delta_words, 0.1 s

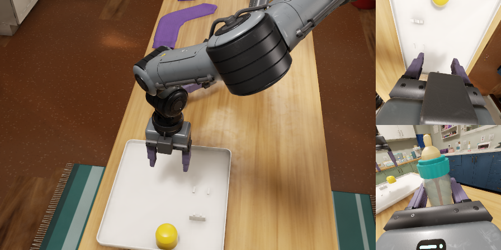R -29 862 1056, -79 0 -61, -61 0 79, 56. L -40 818 708, 0 100 0, -98 0 18, 70. Camera 947, 0 70 71, 100 0 0

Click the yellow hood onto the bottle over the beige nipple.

R right 0 tipaway 0 close 5 L left 1 down 14 near 50 ccw 5
